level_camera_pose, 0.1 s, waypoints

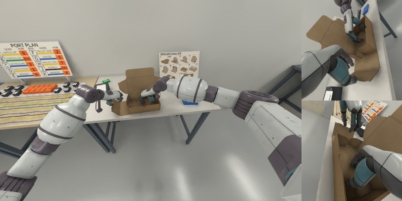R -31 610 573, 0 100 0, -92 0 39, 46, tips 20 23 153, 29 88 154, 6 92 154. L -268 551 536, -18 92 35, -77 9 -63, 38, tips 21 -28 154, 30 -87 155, 6 -86 154. Base. Head -7 45. Camera 1483, 0 71 71, 100 0 0
R492652393500600500408500539046t500500500i500500500m500500500 L433638384482592535423509437038t500500500i500500500m500500500 B500500500 E500500

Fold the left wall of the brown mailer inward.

R492655393500600500408500539048t501501501i500503500 L439636385480592534423506437029t506490498 B500500499 E503498
